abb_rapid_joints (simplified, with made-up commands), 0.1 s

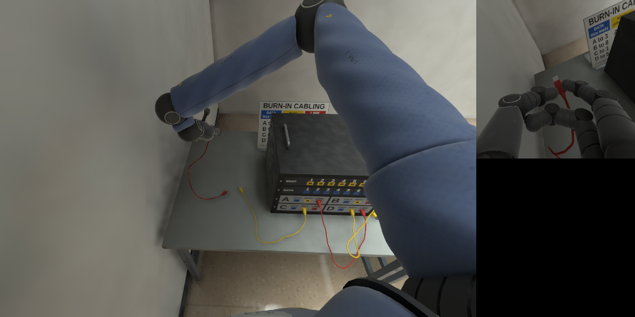R joints 101 13 -119 106 -85 -45 -36, 873 -63 1171, 75 -26 -61, -54 -77 -33, 0, tips 0 -6 169, 15 19 176, -15 -25 119. Torso joints 926. Base. Head -14 46. Camera 138 -24 1742, 67 -16 -73, -24 -97 0
MoveAbsJ [101.1,13.2,-118.9,105.9,-84.6,-45.4,-36.4], v10, fine, tool0;
g_MoveTo 0.0;
Set_thumb [0.0,-6.4,168.9];
Set_index [15.2,19.2,176.2];
Set_middle [-15.2,-25.1,118.9];
Set_torso [925.7];
Set_base [0.0,0.0,0.0];
Set_head [-13.7,46.2];

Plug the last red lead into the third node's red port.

MoveAbsJ [107.4,12.4,-121.0,111.0,-85.2,-41.5,-32.8], v400, fine, tool0;
Set_thumb [0.0,8.0,160.0];
Set_index [15.2,-1.2,168.4];
Set_middle [-15.2,-25.2,118.7];
Set_base [0.1,0.2,0.0];
Set_head [-13.6,46.2];
